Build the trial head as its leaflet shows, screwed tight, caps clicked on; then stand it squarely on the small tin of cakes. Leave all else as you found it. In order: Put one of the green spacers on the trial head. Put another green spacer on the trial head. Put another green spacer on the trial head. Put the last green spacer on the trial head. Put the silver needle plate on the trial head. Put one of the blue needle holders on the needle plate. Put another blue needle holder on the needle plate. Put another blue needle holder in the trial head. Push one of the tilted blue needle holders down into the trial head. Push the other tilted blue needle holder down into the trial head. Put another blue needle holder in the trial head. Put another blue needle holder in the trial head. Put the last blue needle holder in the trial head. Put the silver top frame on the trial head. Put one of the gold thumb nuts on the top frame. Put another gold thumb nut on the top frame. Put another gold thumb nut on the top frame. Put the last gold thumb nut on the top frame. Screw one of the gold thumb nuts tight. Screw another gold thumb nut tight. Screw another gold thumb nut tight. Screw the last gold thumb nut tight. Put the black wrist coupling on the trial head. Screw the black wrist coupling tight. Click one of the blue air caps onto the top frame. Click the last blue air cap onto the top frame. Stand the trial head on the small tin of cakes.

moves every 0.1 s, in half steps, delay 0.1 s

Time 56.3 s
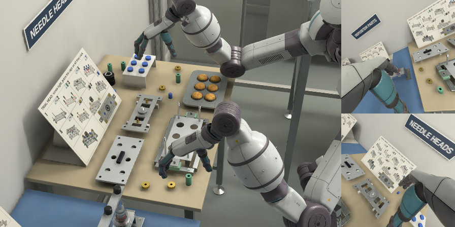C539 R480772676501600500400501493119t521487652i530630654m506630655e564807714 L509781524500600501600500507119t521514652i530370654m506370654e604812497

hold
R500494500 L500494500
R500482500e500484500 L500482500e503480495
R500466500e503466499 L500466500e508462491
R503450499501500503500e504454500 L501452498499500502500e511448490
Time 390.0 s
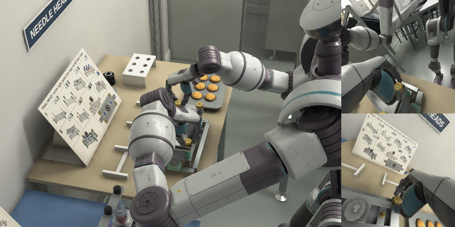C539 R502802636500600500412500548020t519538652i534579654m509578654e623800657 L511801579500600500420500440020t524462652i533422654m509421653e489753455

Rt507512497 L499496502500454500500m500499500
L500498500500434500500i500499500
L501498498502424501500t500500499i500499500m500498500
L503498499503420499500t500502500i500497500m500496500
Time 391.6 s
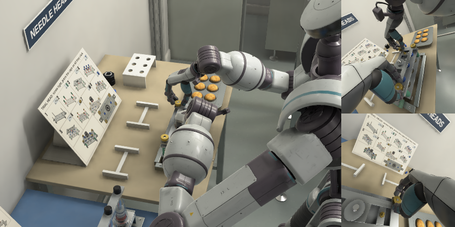C539 R502802636500600500412500548020t521538653i534579654m509578654e623800657 L511801580500600500545500411022t522464654i534423655m509422655e499766444

L496500500501580498500t500489497
L496500500500582496500t499489498i499505499m500506499
L496498502499582497500t498489497
L496498502501580498500
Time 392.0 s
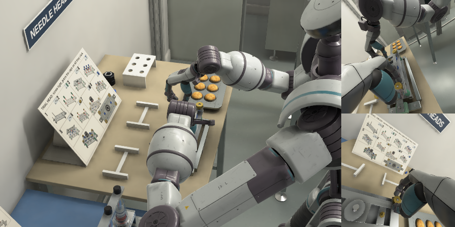C539 R502802636500600500412500548020t521538653i534579654m509578654e623799657 L511802579499600499488499401020t524462652i533421654m508422653e494754441

L496500502499580497500t497489497
L496500502499580497500
L498500503499566497500
L498498503499546497500
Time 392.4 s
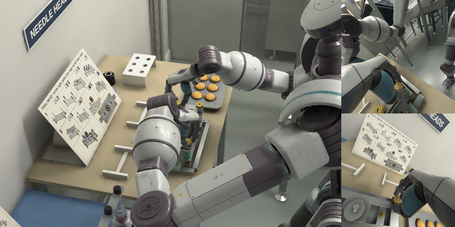C539 R502802636500600500412500548020t521538653i534579654m509578654e623800657 L511802579499600500435500424020t524462653i533422654m509422654e489749450

L499498502498526499500
Lt495489497m500504498
L499500502
hold
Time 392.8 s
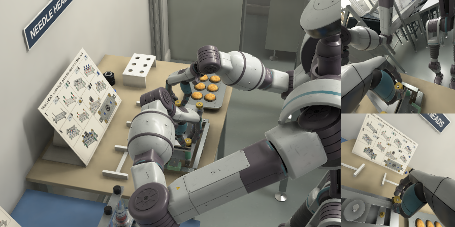C539 R502802636500600500412500548020t522538653i534579654m509578654e623800657 L511801580500600500420500440020t524462653i533422654m509423654e488750455

Rt505512497
R498500499500492500500t503506499i499497499m500499499 L499500502500494500500t497495498i500502499m500502499
R498500499500482500500t500499500i500501500m500501500 L499500502500482500500t501500500i500499500m500501500
R498500499500462500500 L499500502502464501500t500501500m500499500
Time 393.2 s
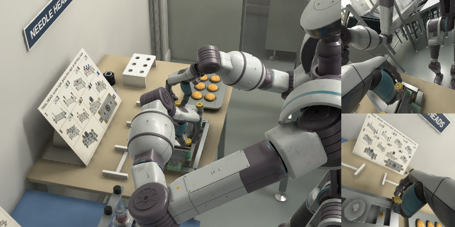C539 R502802636500600500411500546020t521538653i534579654m509578654e623799658 L511801580500600499421500438020t524463653i533422654m509422654e488750455

R498498499500440500500t500499500i500501500m500501500 L500500500502442501500
R499498502500426500500m500501500 L501498498500428500500t499501500i500499500m500498500
R501498503500422500500t500499500i500502500m500502500 L501498498502422501500t500501500i500498500m500498500e531534451
R500498504499420502500t500495500i500505500m500506500e512450548 L500498500502420501500t500505500i500494500m500494500
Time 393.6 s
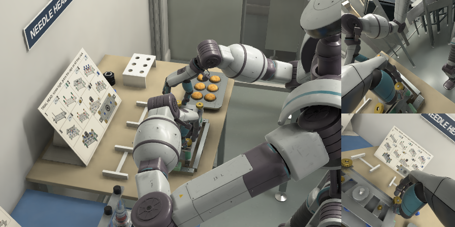C539 R502802636501600501400500507024t522535653i534580654m509579654e628791667 L511801580500600499451499413024t524465653i533420654m509421654e490750447

R499500502497420501500t500493500i500506500m500507500 L503502499502420501500t499507500i500493500m500493500
R498498503497420501500 L500500500503420502500t498506500i500495500
R499502502498420499500t500498500e465472520 L500500500502420501500t498503500
R501502503498422499500 L503502499501422503500
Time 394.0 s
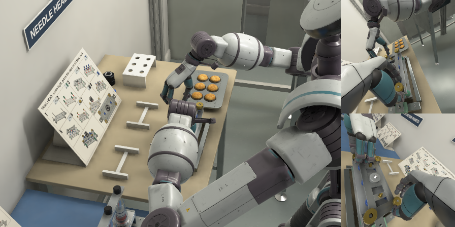C539 R502802636500600501414500449037t522529653i534586654m509586654e628781676 L511801580501600499510499400037t523471653i533413654m509414654e497759441

R500502500498432499500t500505500i500497500m500498500 L503502499501432503500t499496500i500502500m500502500
R499502502499450497500t500508500i500494500m500494500 L502502501501452503500t499492500i500506500m500506500
R500504500499470497500t500510500i500491500m500491500 L500502500498472503500t500489500i500509500m500509500
Rt500511500i500490500m500490500 L501502498498488503500t500489500i500510500m500511500
